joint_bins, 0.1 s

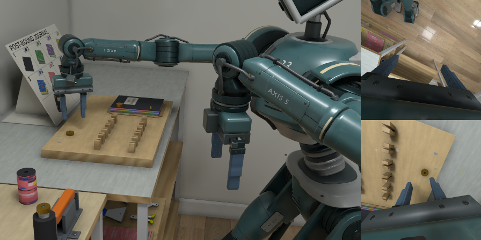R joints 84 25 -72 45 -105 97 -85, 628 -264 91, 0 0 -100, 97 24 0, 45. L joints 104 77 -79 127 109 -107 54, 320 305 201, -1 -2 -100, 0 100 -2, 110. Torso joints 353. Base. Camera 551 1015 586, -18 -91 -37, -98 17 5

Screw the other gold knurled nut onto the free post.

127 126 125 125 129 124 88 105 128 128 128 128 128 128 128 255 128 128 128 128
